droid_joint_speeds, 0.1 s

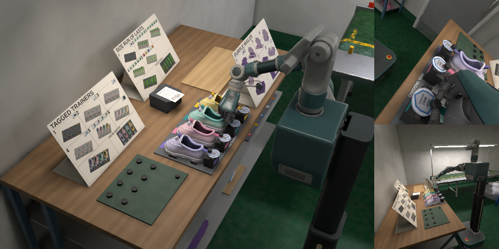R joints 56 75 -82 84 124 -64 -99, 427 -359 890, 1 0 -100, 0 100 0, 6, tips 17 31 106, 18 60 108, 7 44 68, -10 41 60, -21 41 55. Torso joints 780. Base. Camera -95 1026 2115, 36 -67 -65, -88 -47 0

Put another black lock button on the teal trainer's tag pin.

[0.00, 0.00, 0.00, 0.00, 0.00, 0.00, 0.00, 0.92, 0.000, -0.010, 0.000, -0.001, 0.012, 0.001, 0.000, 0.000, 0.000, 0.000, 0.000, 0.000, 0.000, 0.000, 0.000, 0.000, 0.000, 0.000, 0.00]
